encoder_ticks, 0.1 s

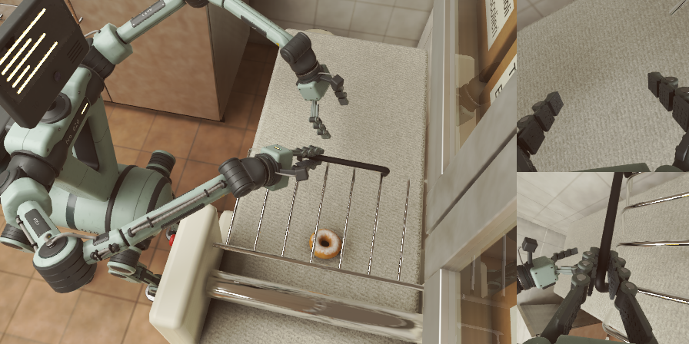R joints -57 147 68 81 126 -33 56, 733 -11 222, 57 65 -50, 0 -61 -79, 13. L joints 122 32 -121 71 -72 56 -160, 774 189 113, 54 -14 -83, -26 -97 0, 116. Torso joints 285. Camera 727 -576 1090, -11 50 -86, 98 22 0
1401,3718,2827,2974,3479,1674,2689,13,3437,2413,676,2859,1230,2682,229,116,285

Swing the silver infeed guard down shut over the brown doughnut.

1362,3714,2836,2997,3423,1693,2711,10,3437,2413,677,2858,1230,2682,228,116,285
